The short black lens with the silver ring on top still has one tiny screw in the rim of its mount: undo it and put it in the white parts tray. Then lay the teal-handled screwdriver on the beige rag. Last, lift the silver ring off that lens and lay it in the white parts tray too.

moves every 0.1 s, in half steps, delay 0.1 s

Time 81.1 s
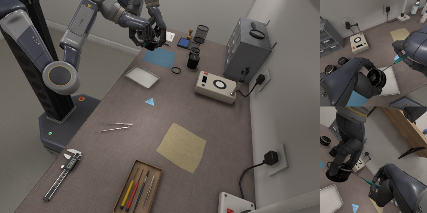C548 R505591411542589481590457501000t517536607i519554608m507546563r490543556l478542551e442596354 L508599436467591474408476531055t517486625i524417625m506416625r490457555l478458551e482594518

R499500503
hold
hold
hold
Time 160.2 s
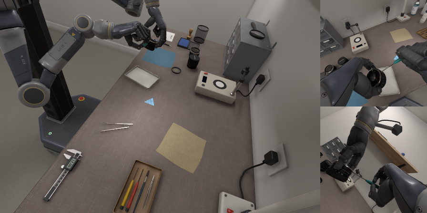C548 R505590412583554486556420523000t518536607i519554608m507546563r490543556l478542551e403625363 L508599436467591474408476531055t515487625i524417625m506416625r490457555l478458551e482594518

R496502500492486464500
R496500500494488468500e431518538
R496498500493490473500e451512535
R497500499495492476500e460510540
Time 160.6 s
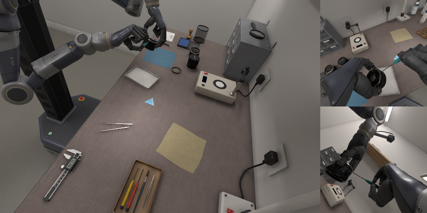C548 R505589412594532492533411532000t518536607i519554608m507546563r490543556l478542551e388629370 L508599436467591474408476531055t515487625i524417625m506416625r490457555l478458551e482594518

R497500499496494480500e473508535
R498504501495494487500e488502507
R498504501496494489500e506490465
R496500500497494486500e518480437
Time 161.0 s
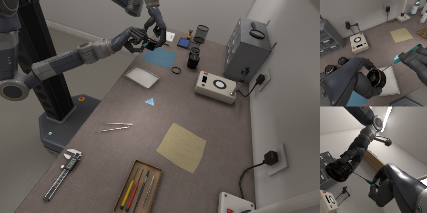C548 R505590412598521495521409536000t518536607i519554608m507546563r490543556l478542551e385629371 L508599437467591474408476531055t515487624i524417625m506416625r490457555l478458551e482594518

R496496501498494484500
R498498501496494480500 Lt506458487m500521495
R496498501493490471500
R496500500492488464500
